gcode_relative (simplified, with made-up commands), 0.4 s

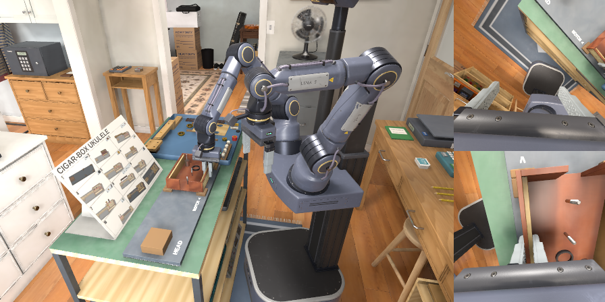R 429 15 897, 0 0 -100, 94 -33 0, 12. L 302 328 1151, 0 0 -100, 30 -96 0, 110. Base. Camera 480 1031 1606, -11 -85 -51, -99 14 -2

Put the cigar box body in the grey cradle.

T1 G91 G1 X-0.1 Y0.1 Z-7.2 A0.0 B0.0 C0.0 S0.0
